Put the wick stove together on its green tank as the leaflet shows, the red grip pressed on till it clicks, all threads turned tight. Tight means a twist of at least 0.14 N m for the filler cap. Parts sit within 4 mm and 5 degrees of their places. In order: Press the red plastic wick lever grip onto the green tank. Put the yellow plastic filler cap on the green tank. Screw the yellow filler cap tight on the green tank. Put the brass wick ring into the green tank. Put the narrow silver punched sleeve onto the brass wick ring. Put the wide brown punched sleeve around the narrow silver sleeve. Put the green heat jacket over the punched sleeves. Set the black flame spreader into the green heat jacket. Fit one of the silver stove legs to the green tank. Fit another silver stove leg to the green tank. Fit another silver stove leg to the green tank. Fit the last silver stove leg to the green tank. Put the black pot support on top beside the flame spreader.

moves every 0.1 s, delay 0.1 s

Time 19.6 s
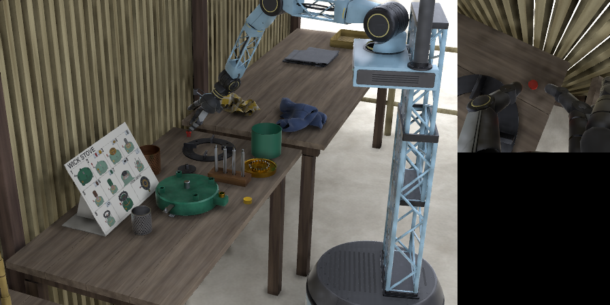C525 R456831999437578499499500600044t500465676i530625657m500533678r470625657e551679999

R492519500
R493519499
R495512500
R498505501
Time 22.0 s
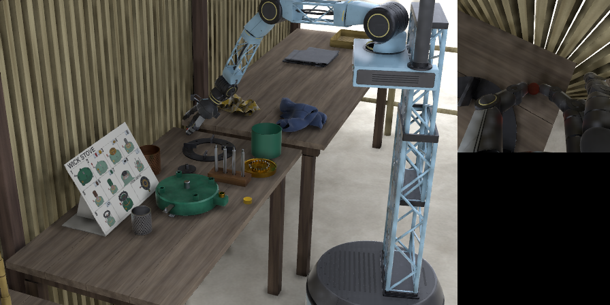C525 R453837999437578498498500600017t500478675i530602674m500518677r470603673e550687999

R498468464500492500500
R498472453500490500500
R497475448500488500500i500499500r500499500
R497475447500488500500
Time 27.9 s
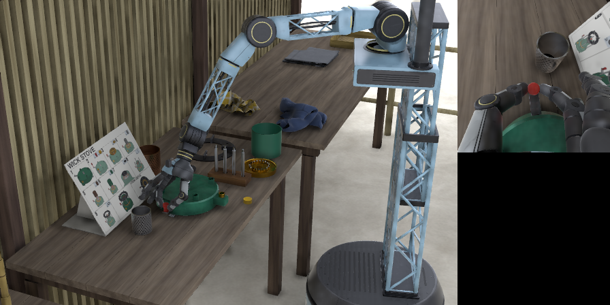C525 R440828840465577447417500556017t500479674i530595676m500519677r470596676e527683906

R501502501
R501498501
R500497500
hold
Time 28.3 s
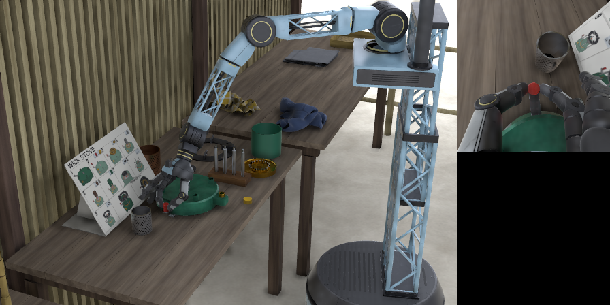C525 R440828840465578448417500556017t500479675i530595676m500519677r470596676e527682907

hold
R500499501t500516494m500475489r500499500
R500500501t500506498m500491497r500499500
Rt500499500m500500501r500501500
Rm500501500r500501500
hold
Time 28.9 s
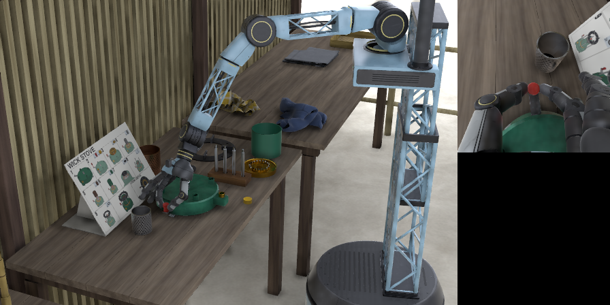C525 R440828840465578448417500556020t500477675i530595676m500520678r470596676e527682906

Rt500500499m500501499
Rt500498500m500503500
Rt500493500i500510495m500508500r500509495
Rt500487500i500517491m500512500r500516491
Rt500487501i500517490m500512501r500517490
Rt500491501i500516489r500515490
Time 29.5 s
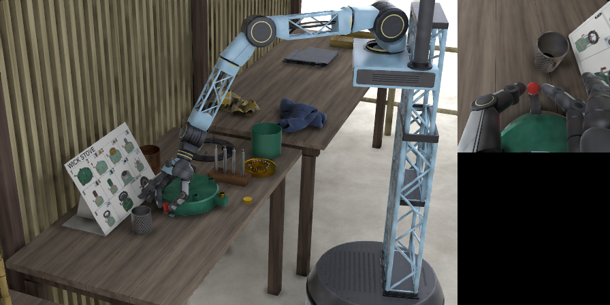C525 R440828840465578448417500556033t500471675i530603672m500527677r470604672e527682906

Ri500514489r500510493
Rt500499500i500511492m500502500r500508494
R500495500i500507495r500505495
R500489500i500503497r500505496
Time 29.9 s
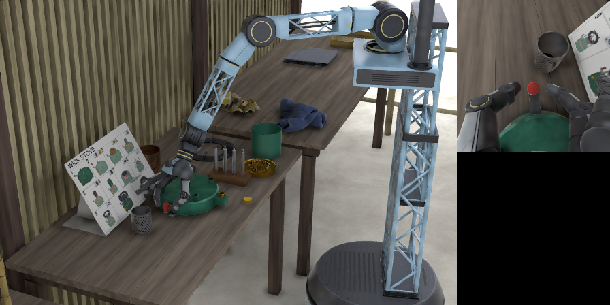C525 R440828840465578448417500556049t500463676i530621660m500535678r470619662e527682906

R500476500i500501499r500505496e501476498
R501463500
R502451499
R505447500500501498500t500499500i500504496m500501500
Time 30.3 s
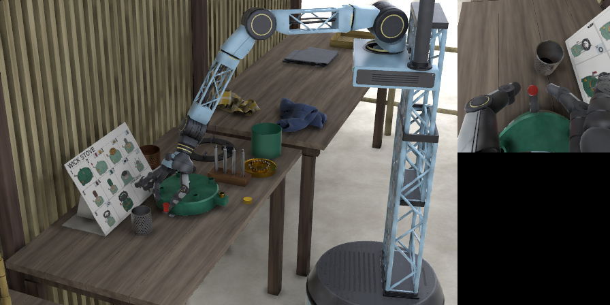C525 R440819840465578448417500556049t500463676i530621660m500535678r470624657e527673907

R515458500500503494500t500497500m500502500r500502498
R528475498501506490500r500502498
R540496498502508487500t500498500i500504496e511473474
R546509500502510485500i500503497e511482471
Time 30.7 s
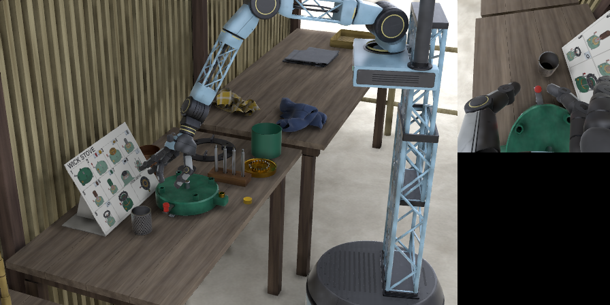C525 R446802840467580450420505560052t500461676i530622660m500537678r470623658e530654905

R549517504503512485500e511487471
R549518507504513485500
R547515510504514485500
R545512513505514486500i500503497
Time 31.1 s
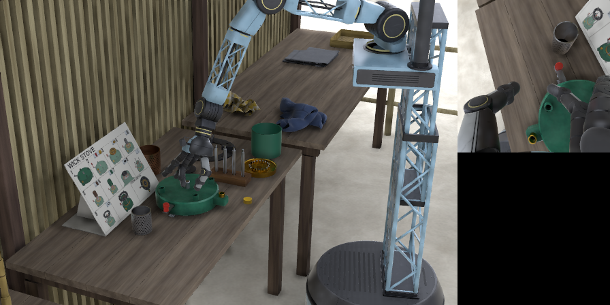C525 R466807841477587457434518573053t500461676i530621660m500537678r470623659e534647895

R544510515505515487500r500503497
R544509516506515488500
R542506518506515488500i500503497e516489469
R541504519506516489500e518488468
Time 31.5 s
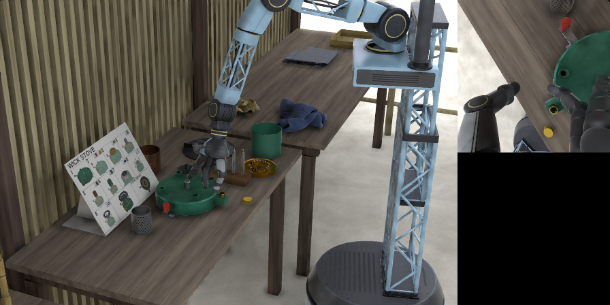C525 R484812847485593466455524586053t500460676i530620661m500537678r470623659e538642887

R538502521507517490500i500503497
R537500523507517491500i500503497
R536498523507517492500i500503497
R535497524507517493500i500503497
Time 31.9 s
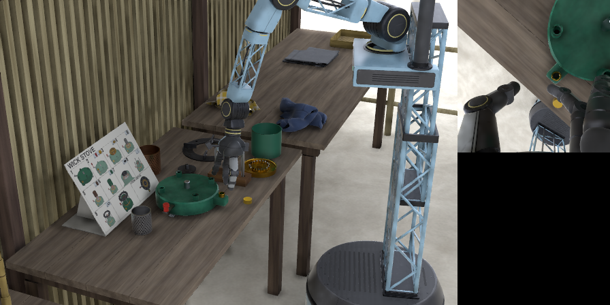C525 R500812855491597476481522596053t500460676i530618663m500537678r470622659e544637877

R533495524507517493500
R532493525507518494500
R531491525508518495500
R530491525508518495500i500506495e522491473
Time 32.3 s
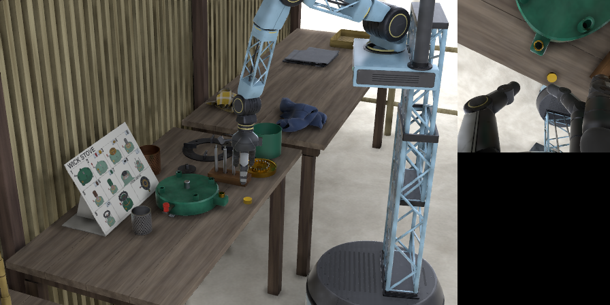C525 R514810865496599487507514599053t500460676i530616665m500537678r470622659e550632871

R526496523507517496500e518498475
R521504520506516497500e512505479
R511520515505513498500i500505496e502521482
R500537507504508499500i500505496
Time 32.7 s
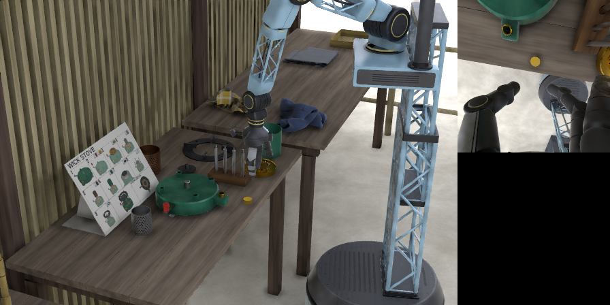C525 R525809875499600496532504594053t500460676i530618663m500537678r470622659e556630863

R492548500503504499500i500505496
R488550496501502499500i500504496
R489540496500501500500i500503497
R492527497
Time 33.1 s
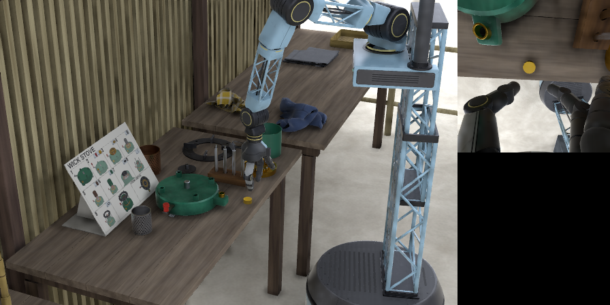C525 R523826876501600500540500591053t500460676i530622659m500537678r470622659e552648858

R495514498
hold
hold
hold
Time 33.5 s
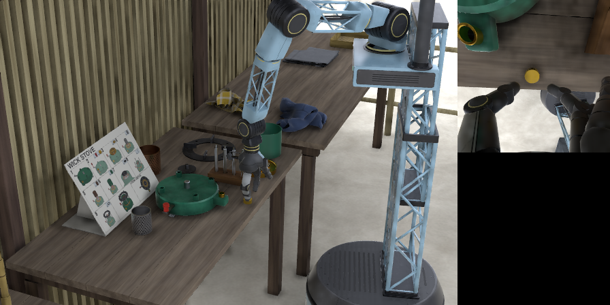C525 R520834875500600500541500591053t500460676i530624657m500537678r470622659e550655858

hold
R497503500
R495507501e501511495
R493513501e499517496
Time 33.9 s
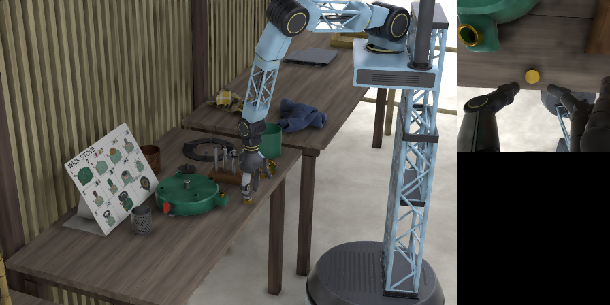C525 R520834875500600500541500591053t500460676i530624657m500537678r470622659e549655858

R491517501
R494515501
R497510501
hold
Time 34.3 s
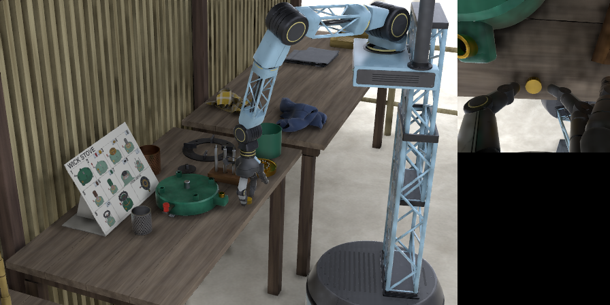C525 R517841876501600500541500591053t500460676i530624657m500537678r470622659e549662857

hold
hold
Rt500501500m500498500r500502498
Rt500505500m500495500
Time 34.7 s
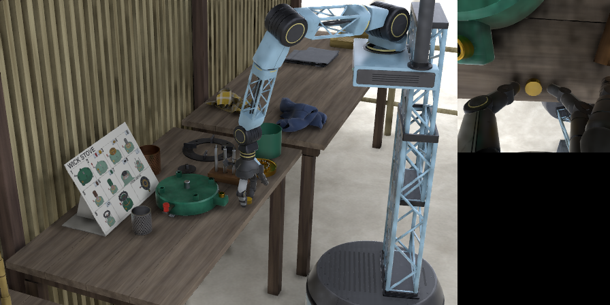C525 R517841876500600500541500591053t500460676i530624657m500537678r470622659e548663857

R500500500t500508500m500491500
Rt500511500m500489500
Rt500512500m500488500
Rt500501500m500499500
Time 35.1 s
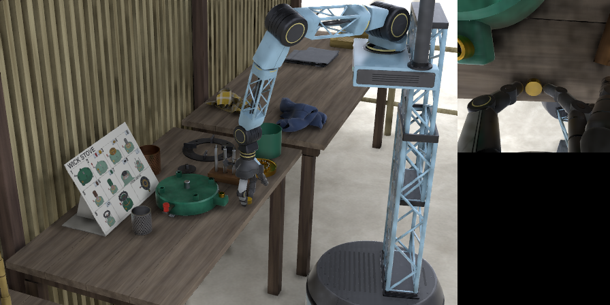C525 R517841875500600500541500591037t500468676i530624657m500528678r470621660e548663857

Rt500506498i500497503m500491497r500502499
Rt500510497i500493506m500483494r500498502
Rt500514495m500478492r500493505
R500500500t500514496i500492506r500492506
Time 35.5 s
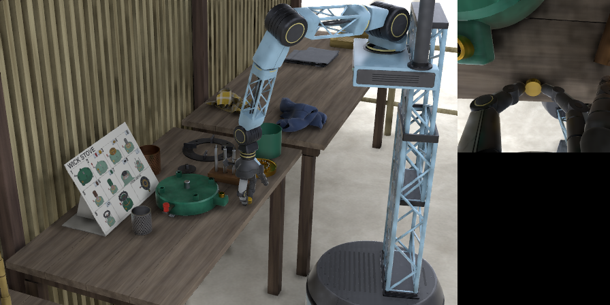C525 R517842875500600500541500591029t500472675i530621661m500523677r470621660e548663858

Ri500492506r500492506
Rt500514496i500492506r500492505
Ri500492505r500492505
R500499500i500492505r500492505
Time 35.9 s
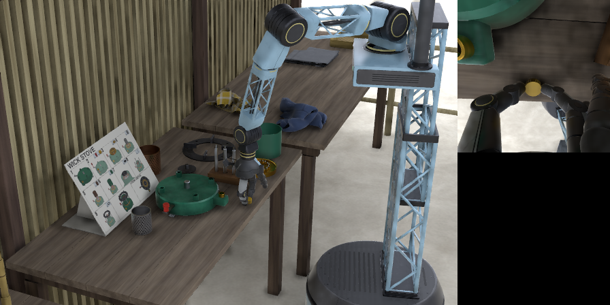C525 R517842875500600500541500591028t500472675i530612667m500523677r470611668e548663858

R500495500i500492505r500492505
R499489500i500492505r500492505
R496478499500499500500i500492504r500492504
R493467497500497500500
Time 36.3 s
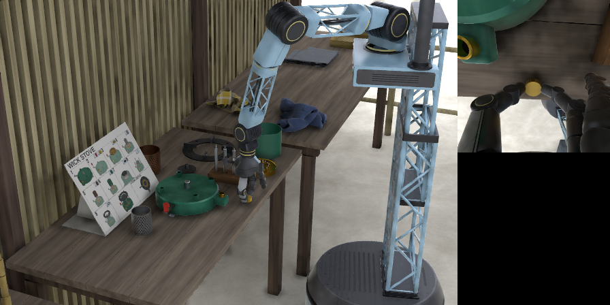C525 R516838875500600500540500591028t500472675i530602673m500523677r470601674e549661857

R487461494500495500500
R480461491500494500500i500496501r500497501e521479481
R472470487501493499500e519491480
R466481484501492499500e513504483
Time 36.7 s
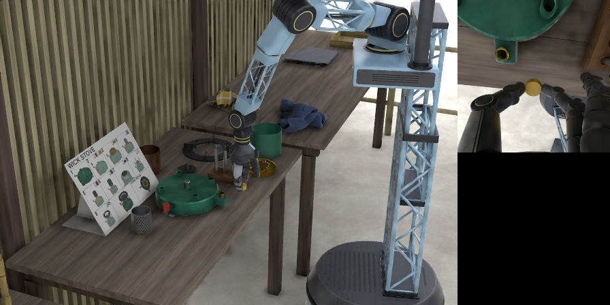C525 R510823872500600499534501594028t500472675i530596675m500523677r470596676e554651853

R462495484500492500500e504517489
R463505485500492500500e498525494
R472509488500494500500e497522497
R482507491
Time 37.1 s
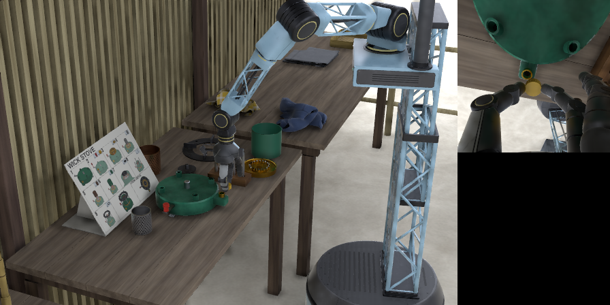C525 R495821866501600500523499597028t500472675i530594676m500523677r470595676e557656848

R492504496499499501500
hold
hold
hold
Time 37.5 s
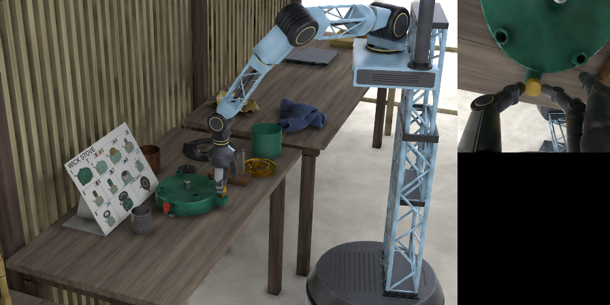C525 R492823864500600500521500598028t500472675i530594676m500523677r470595676e556660848

hold
R499501500
R499503500
R499505500
R499506499
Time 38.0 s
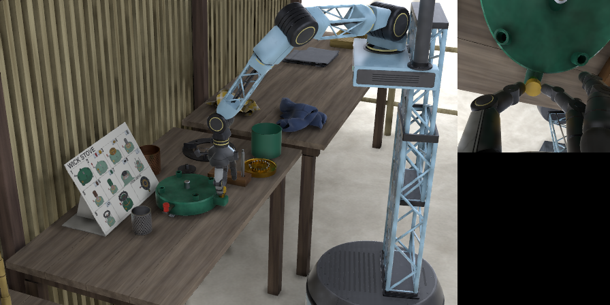C525 R491823864500600500521500598028t500472675i530594676m500523677r470595676e556660848

R499506500
R500505500
R500505500
R500506500
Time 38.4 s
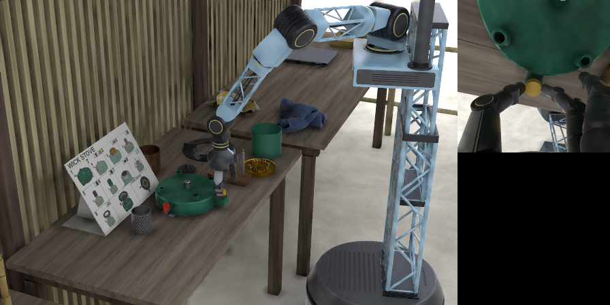C525 R491826864500600500521500598028t500472675i530594676m500523677r470595676e555663848

R500505500
R500499500
hold
hold
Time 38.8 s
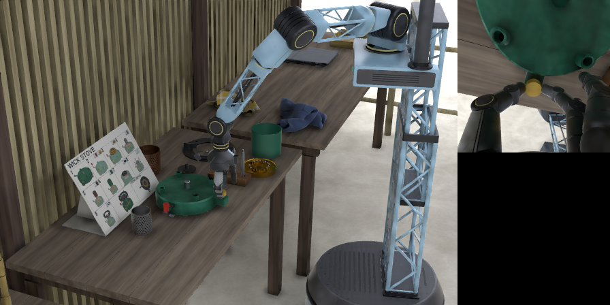C525 R491827864500600500521500598028t500473675i530594676m500524677r470595676e555663848

hold
hold
hold
R500500501501519500500e509509488
R500500501501537500500t500511497m500483495
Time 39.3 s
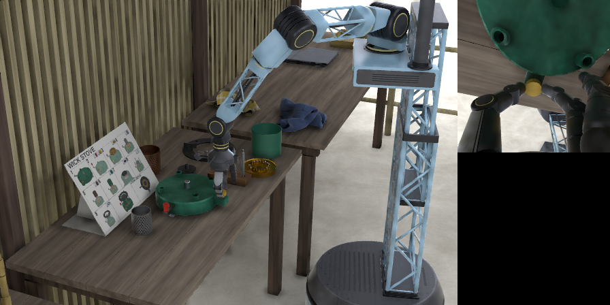C525 R491827864500600500521500598028t500473675i530594676m500524677r470595676e555663848

R500500500501545501500t500510497m500485495e512514484
R500500500500546501500
R501500501500545500500t500509497m500485495e509511489
R500500501500544500500m500486495
